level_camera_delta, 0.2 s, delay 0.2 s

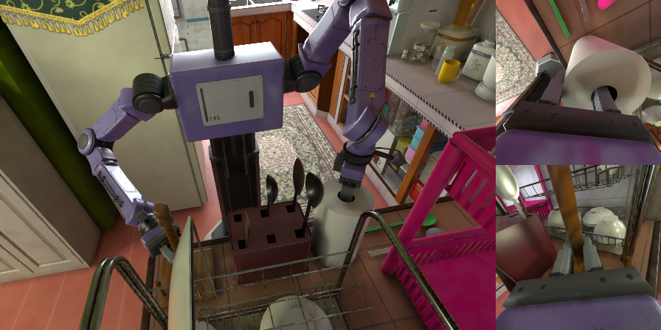R -212 655 365, 72 12 -69, -69 0 -72, 22. L 228 552 486, 0 100 0, -44 0 -90, 49. Camera 772, -4 67 74, 100 6 0

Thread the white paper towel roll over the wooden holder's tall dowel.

R502485504496500503496 L500486500500500500496
